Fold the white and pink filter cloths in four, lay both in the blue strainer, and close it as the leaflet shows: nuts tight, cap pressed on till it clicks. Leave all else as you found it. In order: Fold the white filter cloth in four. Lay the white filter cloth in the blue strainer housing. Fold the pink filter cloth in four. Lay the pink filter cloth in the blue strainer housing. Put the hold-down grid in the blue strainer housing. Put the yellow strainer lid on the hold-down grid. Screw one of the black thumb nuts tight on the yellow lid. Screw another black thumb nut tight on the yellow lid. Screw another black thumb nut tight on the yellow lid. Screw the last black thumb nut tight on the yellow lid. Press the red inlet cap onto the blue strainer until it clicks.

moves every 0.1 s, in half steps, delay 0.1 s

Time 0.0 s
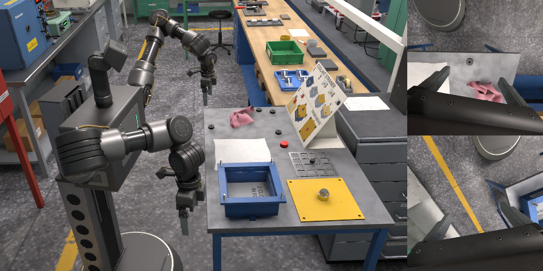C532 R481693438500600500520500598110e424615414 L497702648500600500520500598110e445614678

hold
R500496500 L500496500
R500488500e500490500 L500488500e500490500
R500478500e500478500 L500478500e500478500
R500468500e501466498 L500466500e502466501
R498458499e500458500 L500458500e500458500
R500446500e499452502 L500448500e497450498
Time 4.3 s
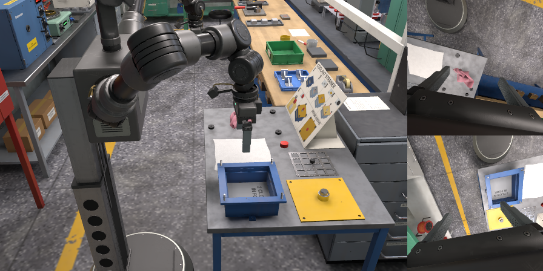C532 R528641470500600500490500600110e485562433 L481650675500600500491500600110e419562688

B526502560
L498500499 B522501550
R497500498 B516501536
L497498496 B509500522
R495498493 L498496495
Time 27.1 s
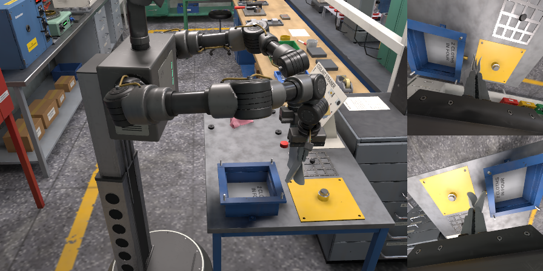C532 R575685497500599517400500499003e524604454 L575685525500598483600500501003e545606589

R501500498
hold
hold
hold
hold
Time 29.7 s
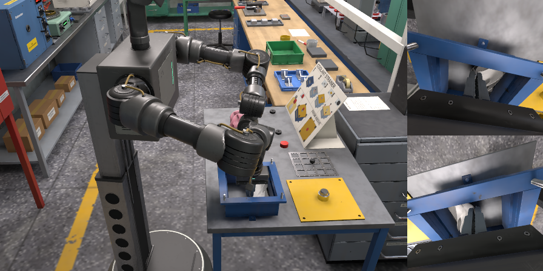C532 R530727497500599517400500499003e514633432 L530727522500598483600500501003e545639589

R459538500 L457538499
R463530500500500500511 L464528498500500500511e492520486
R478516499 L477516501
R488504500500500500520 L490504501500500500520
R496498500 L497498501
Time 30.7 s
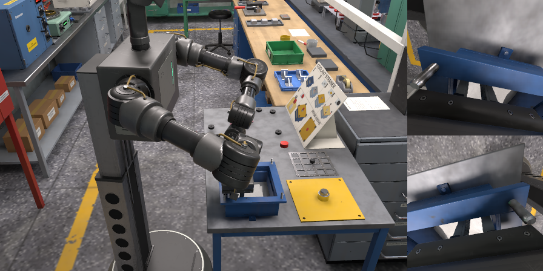C532 R521734497500599517400500499023e513638431 L521734522500598483600500501023e543643586

hold
R497476501 L499476502
R497448501 L497448501
R506422501 L507422499
R518408501 L515410502
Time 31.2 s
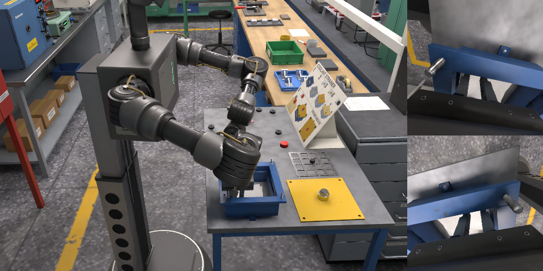C532 R521727497500599517400500499023e513632430 L521727522500598483600500501023e545637586

R530400501e504416497 L529400502e512420511
R534400501e503414502 L534400501e512414511
R530418501 L531416499e506418510
R520444502 L519442499500500500500e499432502
R511470501 L510470499e499456502
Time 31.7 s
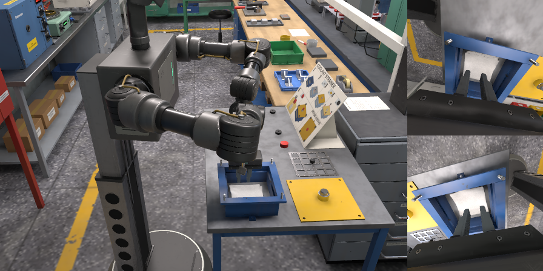C532 R527704497500599517400500499023e513615430 L527704522500598482600500501023e546618589

R504488500 L504490500
hold
hold
hold
B499500504
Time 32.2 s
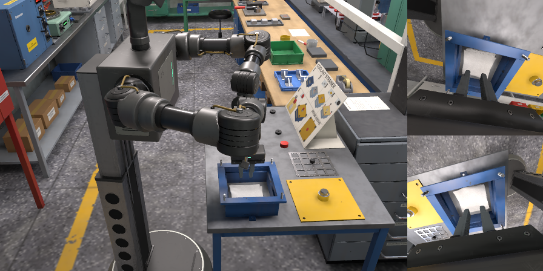C532 R528702497500599517400500499023e513613430 L528702522500598483600500501023e546616589

B498500515
B495500531
R500500504 L500500504 B493500547
B490499560
R499498506 B489499568
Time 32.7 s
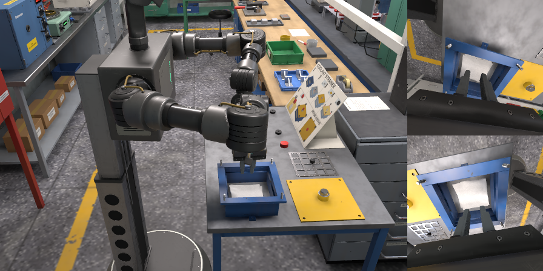C532 R531702508498598517401500489023e525614442 L528702533502599483599500511023e538616604

R500498504 L498498503 B488499571
B489499571
B489499567
B491499558
B492500547
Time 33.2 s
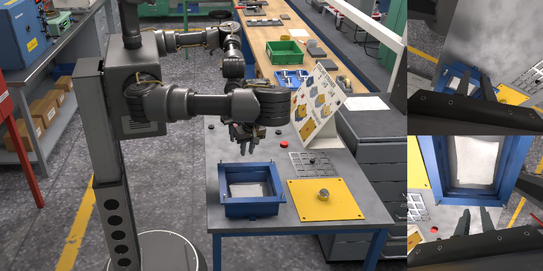C532 R532702536494599516406500465023e543614470 L523702559506598484594500535023e515616630

R499500497 B495500531
B497500516
R501500494 L501500494
hold
hold
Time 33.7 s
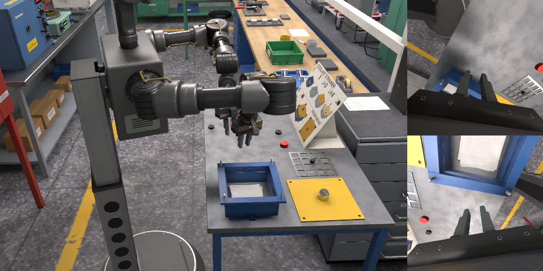C532 R531702544493599515410500457023e546614476 L520702566507598484590500543023e509616635

hold
hold
R500498496 L505500524500492500500
R502498485500500500503 L512502548502482501503
R503498479 L522504579503470502500
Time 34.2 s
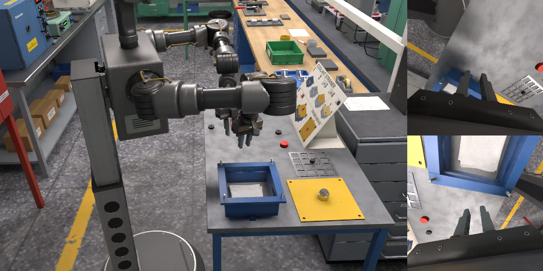C532 R532702543493599516410500457023e546613475 L521702569508599485589500546023e508616638

R502498476 L528506598505462503506
R504498472 L530510613504456505500
R505496466500500500503 L528512617504454505503
R506496460 L527516619506454506500e471502573
R505496455 L528520617506454506503e470502566
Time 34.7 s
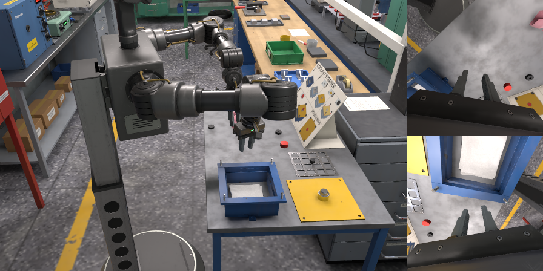C532 R533701536493599516410500457029e544613466 L528704595509599491567501574032e502617657

R506496453 L530522613504454505500
R508496454500500500504 L529524615504454505500
R507496456 L528524617504454505500
R505496459 L528524617503454506505
R504496463 L529524615502454505500
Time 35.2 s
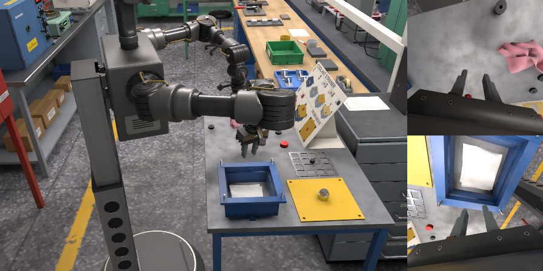C532 R534700524493598516410500457033e539613454 L536710625506600498533500594040e495621671

R504498468 L530524611502454505500e482514529
R503498474 L528524605502456505500e487510518
R503498479500500500503 L525520599502460505504
R503500483 L519518577501470503500
R502498488 L512510553502480501500
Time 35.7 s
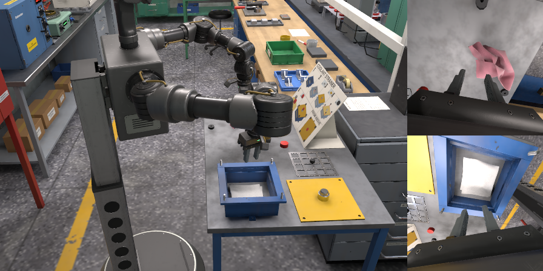C532 R535699517493598516410500457033e536613448 L543716651501600499495501600044e491624675

R499498493 L506506526502490501500
hold
hold
hold
R502500501
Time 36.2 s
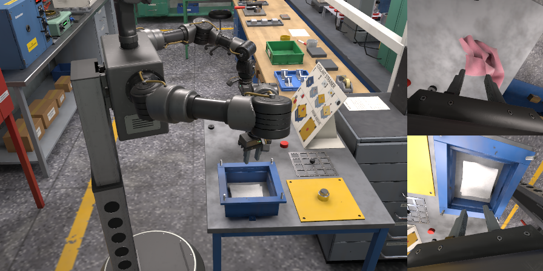C532 R535699516493598516410500457036e536613447 L544717656500600500489500599044e491625675

hold
R500500500
hold
hold
L500508496500518500500
L502518492500540500497
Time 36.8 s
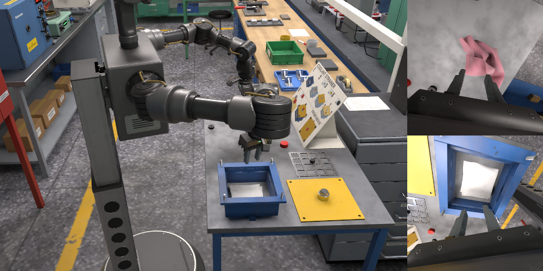C532 R535699516493598516410500457036e536613447 L544717656500600500493500600044e491625675

L504532489500566500500
L508542486498584499500e516506479
L508548486500596500500
L509548484500604500500
L507550483500606500500
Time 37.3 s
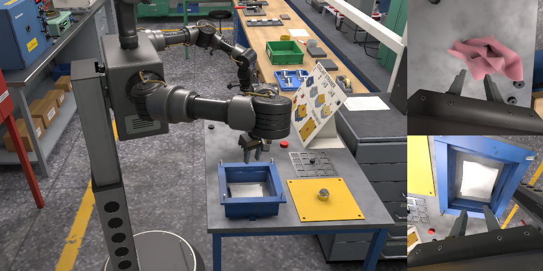C532 R536699516493598516410500457036e536613447 L546728653500600500562500579041e495627669

L509548484498602499500
L505542487498584499500
L505536491501564498500
L503532495501536498500
L502528497501514498485
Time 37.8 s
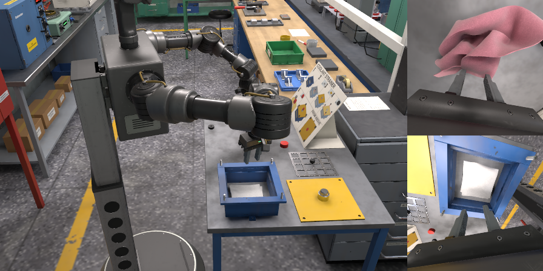C532 R536699516493598516410500457036e536613447 L547738650500600500597500525041e499632663

L498518499500502500500
L500506500500498500490
L500504500500498500490
L500504500500500500490
hold
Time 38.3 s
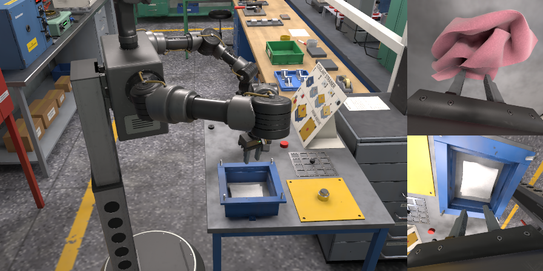C532 R535699516493598516410500457036e536613447 L547740650500600500597500524041e499633662

L499502502499498502500
L499500502499498502490
L499500502500500500490
L498498499500500500490
L498498499500500500490
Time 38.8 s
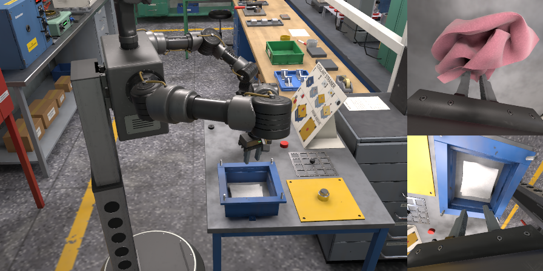C532 R536699516493598516410500457036e536613447 L547740650500600500597500524012e499633662

L500498500500500500494
L500500500500500500494
hold
hold
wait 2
L499504502500500500490
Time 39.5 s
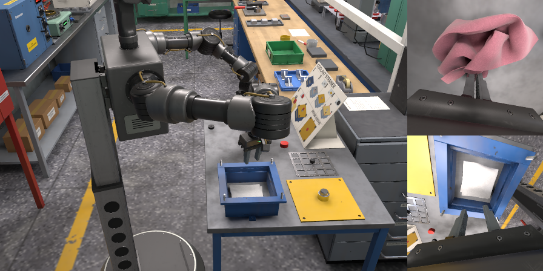C532 R535699516493598516410500457036e536613447 L547739650500600500597500524006e499633662

hold
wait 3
L500504500
L500502500
L499498502
L499482502
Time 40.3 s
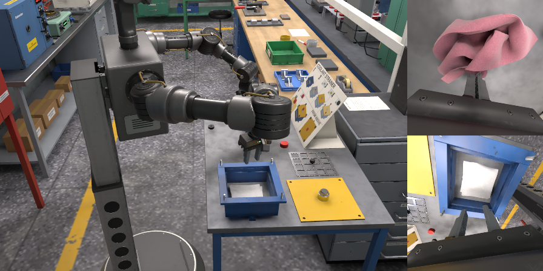C532 R535699516493598516410500457036e536613447 L547739650500600500597500523003e499632663

L499468502
L500472500
hold
hold
hold
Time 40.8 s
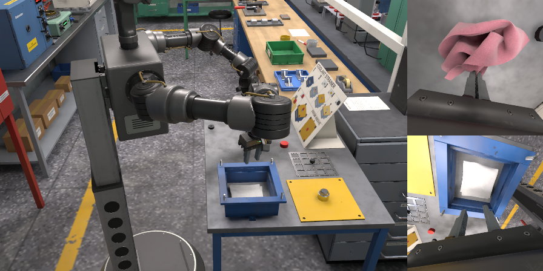C532 R535699516493598516410500457036e536613447 L547734650500600500597500524003e498629664

hold
hold
hold
L498496499500504500500
L498482503502520501500e494490506
L498464508504540500500e496480511
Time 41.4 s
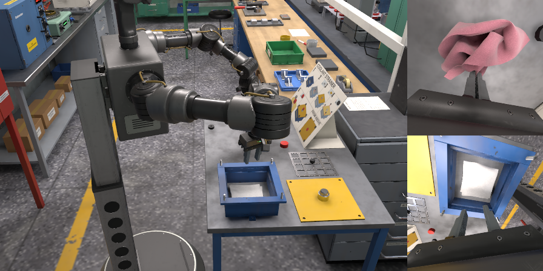C532 R536699516493598516410500457036e536613447 L547734650500600500598500521003e498628664

L499442513507566499500
L498424515510588499500e492436514
L498412515511600497500e486426522
L498410515512606495500e479426525
L499410518510606494500e466430536
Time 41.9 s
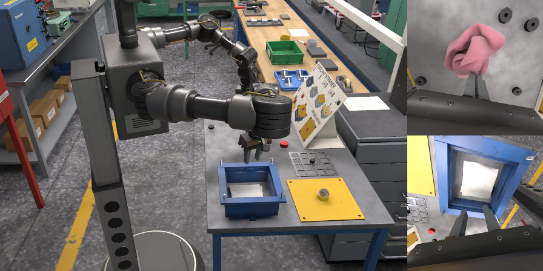C532 R536699516493598516410500457036e536613447 L547717653504600507589499455003e495613669

L499410518509606491500
L501408514506606490500
L500410512504608489500e446444548
L498412508501606489500
L494414503500606488500
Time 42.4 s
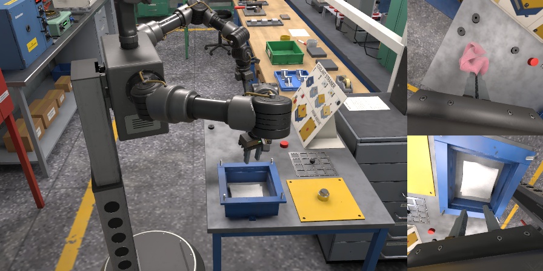C532 R535699516493598516410500457036e536613447 L547694657519598502516499401003e482597680

L490416494498606487500e443464541
L484420484495606488500e448474535
L477426476492606489500e458472522
L472428468491608491500
L465432460489608491500
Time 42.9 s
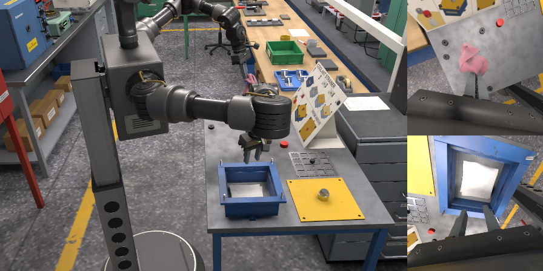C532 R535699516493598516410500457036e536613447 L543674654521596479431500428003e470588687

L457436453487608495500
L450442447488606498500e510466474
L446444440488608500500e523460458
L443448438487608502500e533452441
L439452436488606505500e537440422
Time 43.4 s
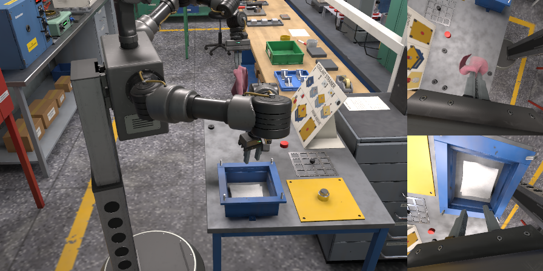C532 R535699516493599516410500457036e536613447 L531658641495592461401500513003e472578680

L434460433491596509500
L428468428496578511500
L417480415504548514500
L407492404511522513500
L398504397515508513500
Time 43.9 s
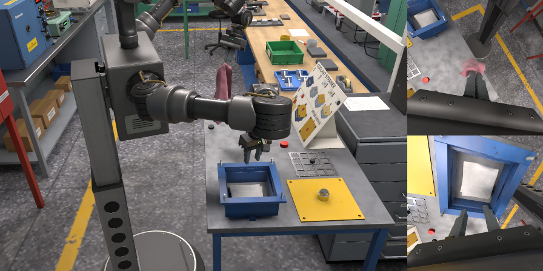C532 R536699516493598516410500457036e536613447 L513650622464589471430495571003e477567665

L404508405514504512500
L439506438509502508500
L476504473
hold
hold
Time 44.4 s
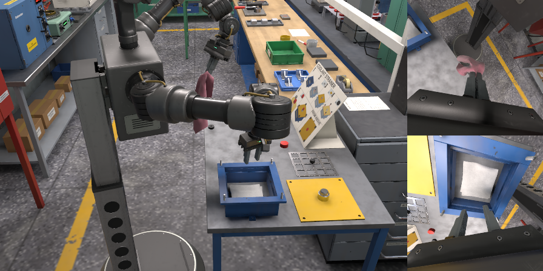C532 R536699516493598516410500457036e536613447 L497651606458588480433485572003e479567663

hold
hold
hold
L493500492502500501500
R498500499 L464510457506502506500
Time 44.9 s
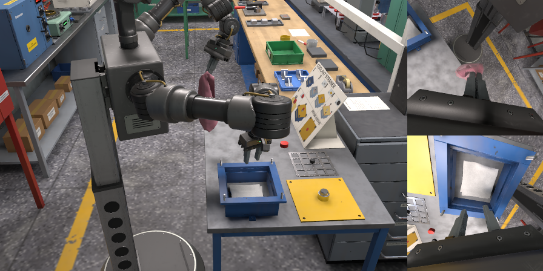C532 R535699516493598516410500457036e536613447 L497651606458588479432485572003e479568663

L433526423511504509500e537512459
L436560418512504500500e549526454
L460590436509502489500
L485614457504500484500
L501622473502498480500
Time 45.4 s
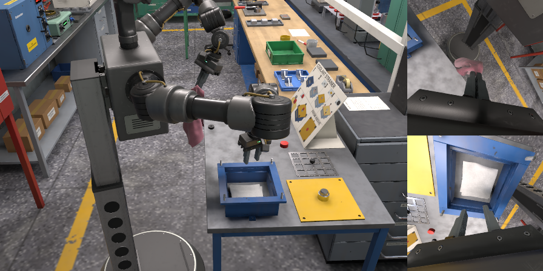C532 R535699515493598516410500457036e536613447 L486665590459590488434479572003e491576653

L515626481503498479500
L529622484503500479500e550570457
L553610486504500477500
L578596491504500477500
L599584499504498477500
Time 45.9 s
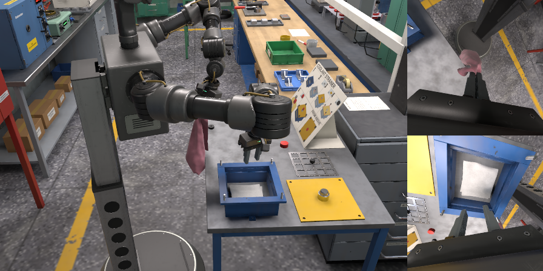C532 R535699516493598516410500457036e536613447 L493695586475596490431489571003e503593643

R498500503500502500500 L610574504505498480500
R488500521498510499500e511492522 L617562504505500480500
R475502541496520500505e524490550 L623554502504500477500
R458504566494532499500e538492588 L626542504504500477500
R449504583492542498508e545494617 L628534505506500478500
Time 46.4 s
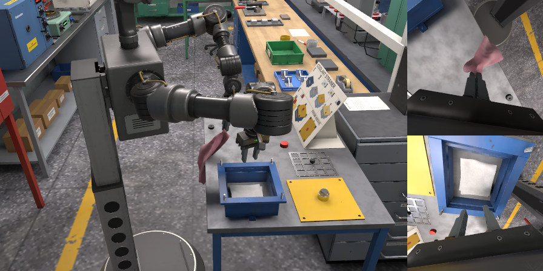C532 R532700521495599515406500466036e540612456 L521711585491599493429499571003e508605634

R442506598492548498500e543494648 L632528505505500480500
R444510604491552500504e535496662 L632528505503498479500
R452520606491552500500e521504670 L632526505504498477500
R464526608491554500504e507514662 L629524503506500478500
R475532610492554502500e494520650 L624522503505500480500
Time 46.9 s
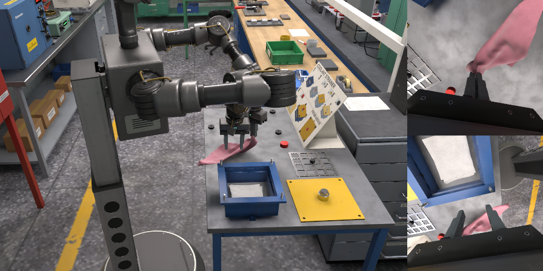C532 R519703546501600507400501508052e547612497 L554719586508600497429508570003e511614621

R482538609494552503503 L614520502504500481500
R488538603494548503500 L590514503503500483500
R488536594495544502500 L565510502502500488500
R491526573495534502500 L535504503
R491518552497524501500
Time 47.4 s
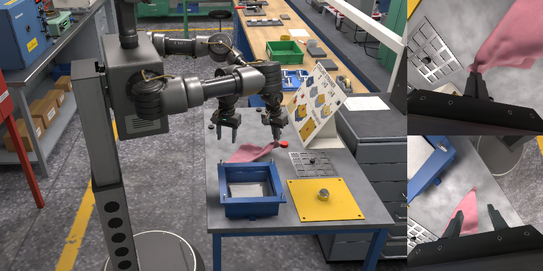C532 R515712572500600500413500549055e542620525 L576723587520598499430514570003e511626609

R497508526 L503498499
hold
hold
hold
hold
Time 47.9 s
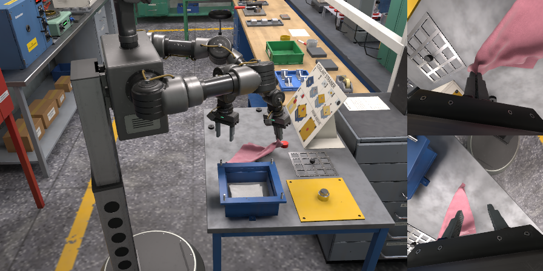C532 R515714577500600500417500555055e541621528 L577723586520598500430515570003e511626609

R509506509497482501500 L499500502490496506500
R522516517497458501497 L499500502477490512500
R539526529493432501500e486498533 L499502502458484522500
R550534537491412500500e477496549 L499504502443478528500
R557538546490400497496 L501502503440478526500
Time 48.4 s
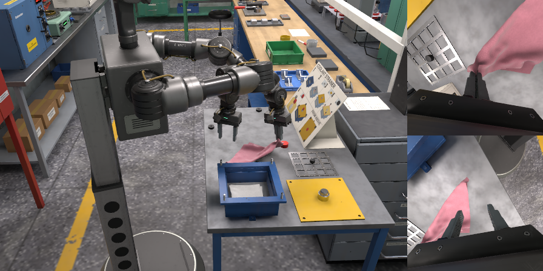C532 R520717580500600496403501524052e538621534 L577724586510598481423520561003e511632616

R553536544493402496500 L501498503447482521500
R534524526497436498500 L500498500468490512500
R514508508499474497500 L499496497486496504500e500506521
R507502499501488498500 L500498496
R523514515497458496500 L499498497495496502500e500494521
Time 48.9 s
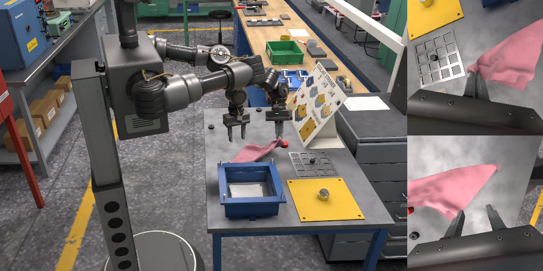C532 R529724588505600493405503469049e534622542 L577723587502588453415526545003e510638622

R543526533496428495497e481520530 L500500500489494503500
R533524530496442495500e482514529
R513512514499474497500e489496515
R505502503501492498500e489476515
R517510510500470496500e482474529 L498498495500500500500
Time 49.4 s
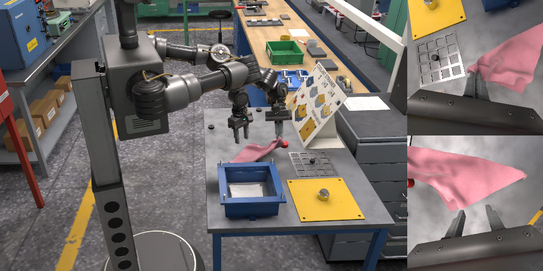C532 R535728593510599493423503436046e530622548 L577723587502586449413527541003e509639623

R535524524498438495500e467480543
R539524533498434495500
R530518528498450495497
R515508513500474496500
hold
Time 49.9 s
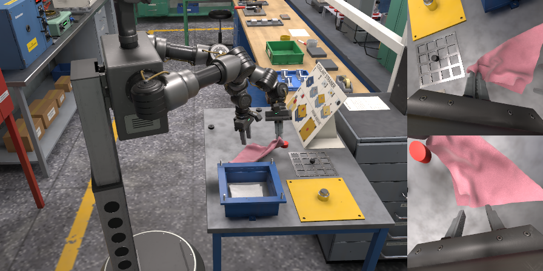C532 R542732598516599497456504410043e524621555 L577723587502586448413527541003e509639623

L499498497
hold
R499500502500500500500
hold
hold
